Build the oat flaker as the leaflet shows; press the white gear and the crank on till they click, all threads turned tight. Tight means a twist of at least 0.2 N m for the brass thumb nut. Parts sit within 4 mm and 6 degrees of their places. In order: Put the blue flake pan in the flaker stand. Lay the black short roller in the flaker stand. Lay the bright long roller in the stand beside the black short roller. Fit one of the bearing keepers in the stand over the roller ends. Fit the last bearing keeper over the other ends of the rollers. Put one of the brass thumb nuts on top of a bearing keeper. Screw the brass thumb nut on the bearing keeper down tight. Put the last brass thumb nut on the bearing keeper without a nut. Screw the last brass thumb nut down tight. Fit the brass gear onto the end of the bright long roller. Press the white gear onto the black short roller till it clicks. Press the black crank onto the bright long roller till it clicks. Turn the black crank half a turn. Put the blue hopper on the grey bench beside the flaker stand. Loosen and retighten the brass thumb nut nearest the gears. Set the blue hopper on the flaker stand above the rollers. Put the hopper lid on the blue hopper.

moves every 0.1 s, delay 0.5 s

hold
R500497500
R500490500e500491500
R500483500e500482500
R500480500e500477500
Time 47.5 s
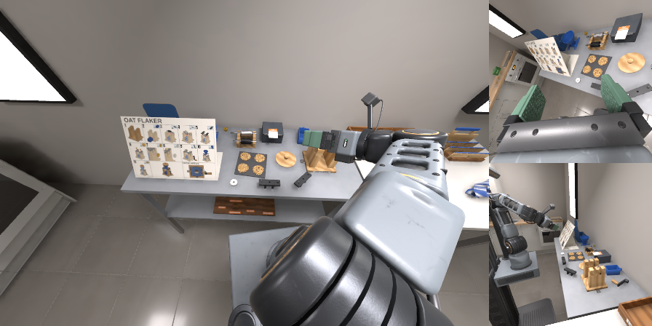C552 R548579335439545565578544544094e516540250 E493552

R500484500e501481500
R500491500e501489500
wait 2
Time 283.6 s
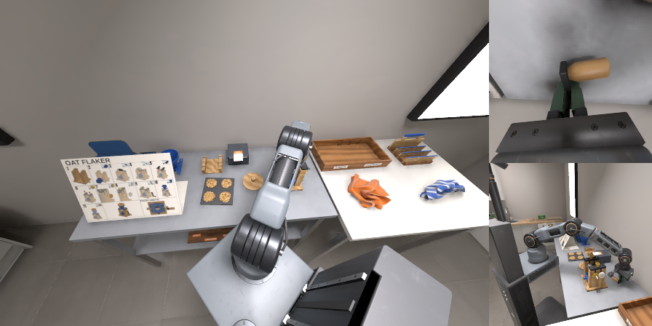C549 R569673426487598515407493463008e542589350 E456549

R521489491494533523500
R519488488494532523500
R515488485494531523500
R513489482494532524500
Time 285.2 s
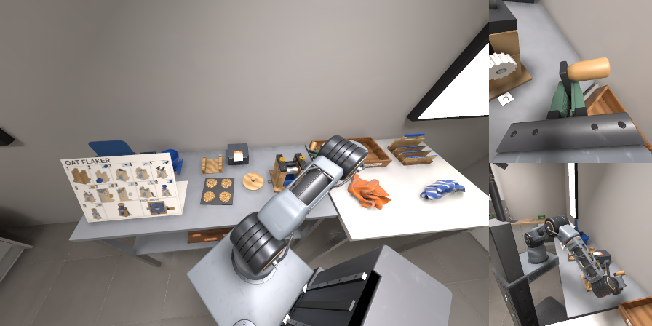C549 R591653400450543575551445566008e564578324 E456549

R499492476502522522500
R499493479502520519500
R499495484502514514500
R499497491501508508500
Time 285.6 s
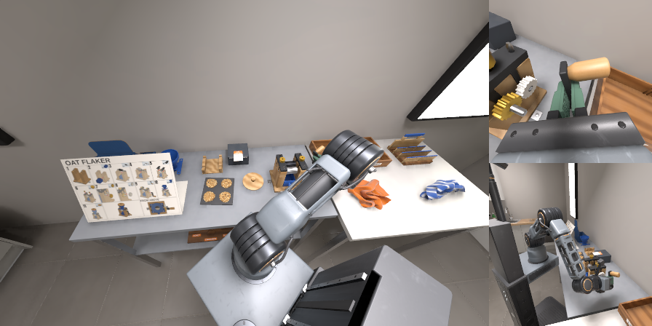C549 R590650390468528590587471540008e563569317 E456549

R500499497
R500500499500501501500
hold
hold
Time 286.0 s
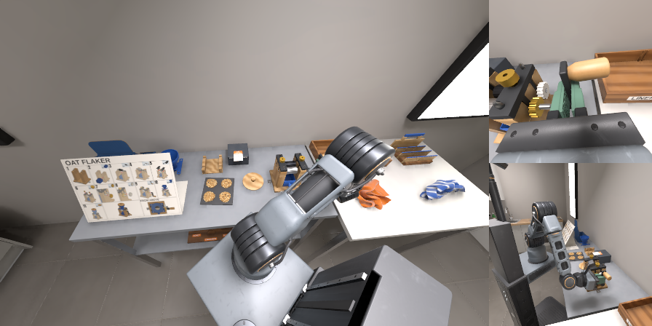C549 R590647381487520597599495514008e561564313 E456549

hold
R495500499
R491500498
R490500498
R492500499
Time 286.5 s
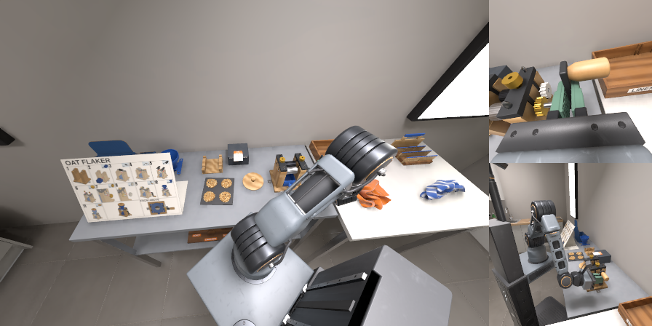C549 R590647380491519598600500509008e560563312 E456549

R493500499
R494500499
R496500500
R496500500
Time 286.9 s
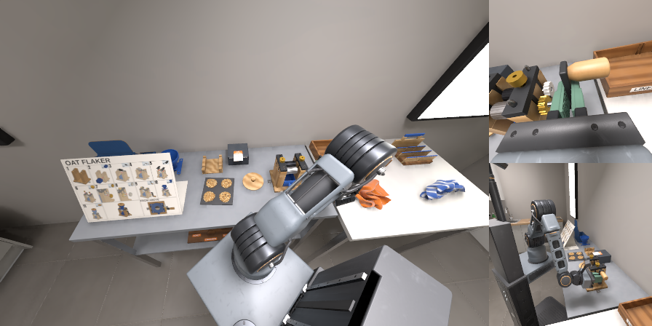C549 R587647379491519598600500509008e559562312 E456549

hold
hold
R500500501
R503500502
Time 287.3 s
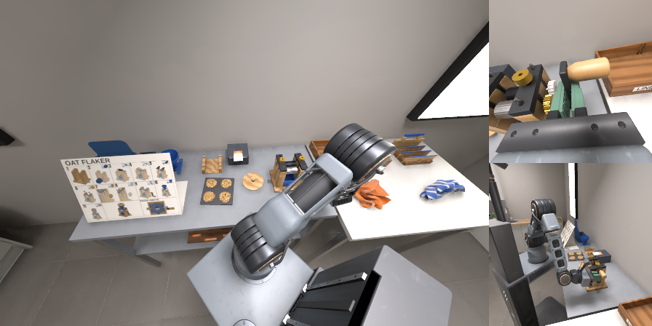C549 R585647379492519598600499509008e558561312 E456549

R500500502
R496500500
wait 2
R500500500
hold
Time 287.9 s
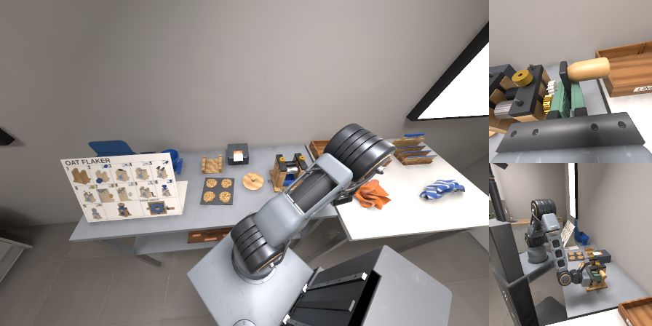C549 R586647379491519598600500509008e559562312 E456549

R498500500
R495500500
R492500500
R490499499
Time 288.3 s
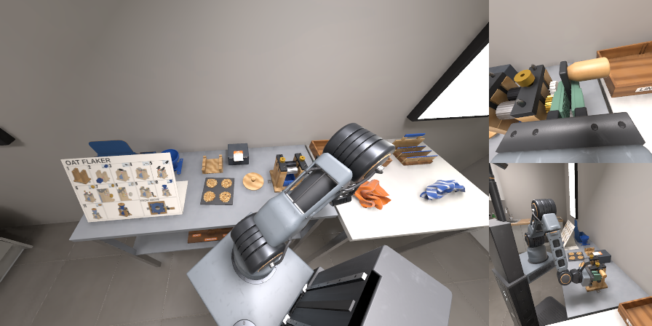C549 R584647379491519598600500509008e559562312 E456549

R490499499
R492500500
hold
hold
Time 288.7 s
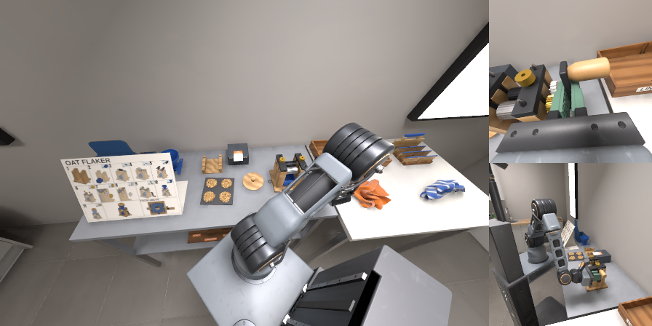C549 R583647379491519598600500509008e558561312 E456549

R496500500
R499500501
R502500501
R504500501
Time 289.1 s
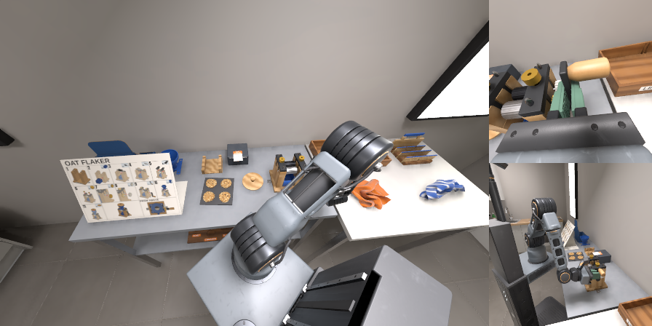C549 R581647379492519598600499509008e556560312 E456549

R505500500
hold
hold
R502500500500501500511
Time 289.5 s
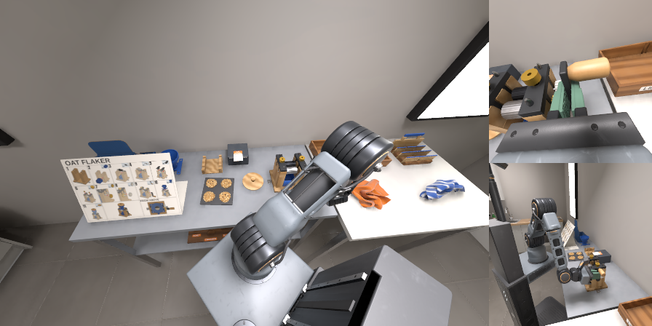C549 R582647379491519598600500509008e557561312 E456549

hold
hold
hold
R500500498
R499498490500499500500
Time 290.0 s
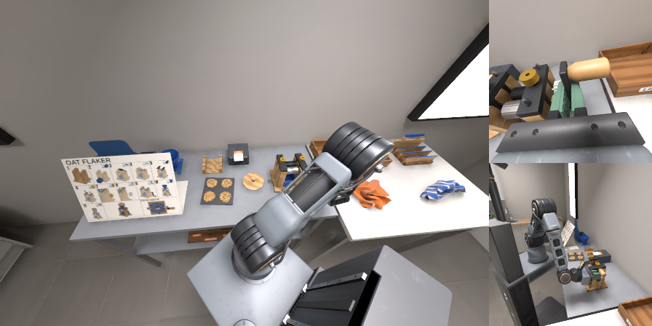C549 R583647379491519598600500509008e558561312 E456549

R500496481
R500496482
R500498489
R500499496
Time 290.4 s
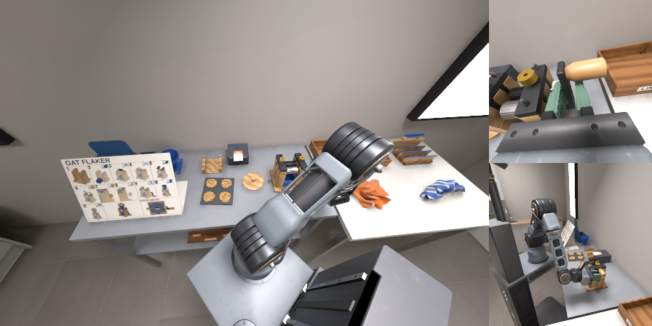C549 R583647379492519598600500509019e558561312 E456549

hold
hold
hold
R502497501500500500540
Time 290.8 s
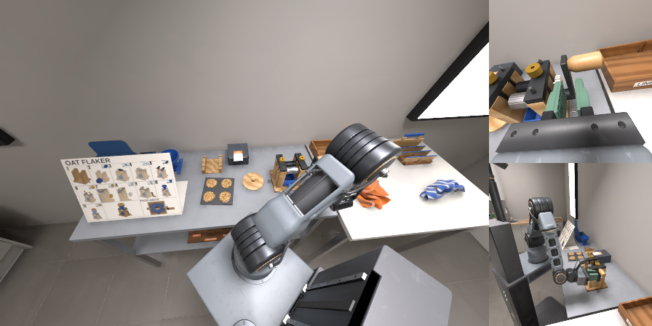C549 R583646373491519598600500509019e558559308 E456549

R504493502500500500540
R506491502500500500540
R506492502501500500540
R506492502501500500537
